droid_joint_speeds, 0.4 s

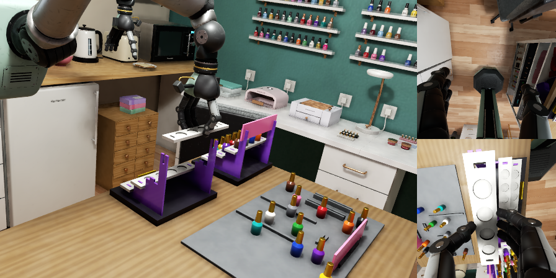R joints 26 132 -37 114 -69 31 10, 280 -596 1087, 1 -1 -100, 4 100 -1, 36, tips 0 -28 144, 23 25 147, 0 26 146, -23 26 146. L joints 135 7 -128 78 -71 49 -116, 584 79 1158, 0 0 -100, 0 -100 0, 126, tips 0 76 145, 23 -74 147, 0 -74 147, -23 -74 147. Torso joints 732. Base. Camera -457 -1147 1397, 77 54 -34, 61 -78 14

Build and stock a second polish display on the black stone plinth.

[0.27, -0.15, -0.51, 0.41, 0.25, -0.47, 0.22, 0.83, 0.000, 0.000, 0.000, 0.000, 0.000, 0.000, 0.000, 0.000, 0.000, 0.000, 0.000, 0.000, -0.01, -0.01, -0.01, -0.01, 0.00, 0.00, 0.00, 0.00, 0.000, 0.000, 0.000, 0.000, 0.000, 0.000, 0.000, 0.000, 0.000, 0.000, 0.000, 0.000, 0.000, 0.000, 0.000, 0.000]
